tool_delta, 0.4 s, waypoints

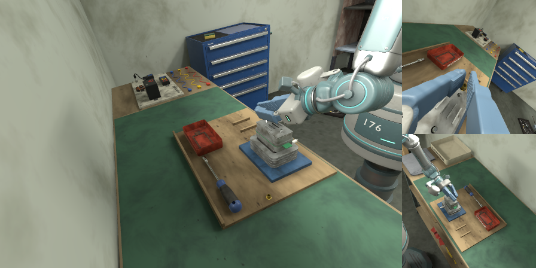R 132 307 526, -55 43 72, 70 -23 67, 9. Base. Camera 1317, -9 57 82, 99 16 0

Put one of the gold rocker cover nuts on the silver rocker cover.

R490500497500500500497 B500500500
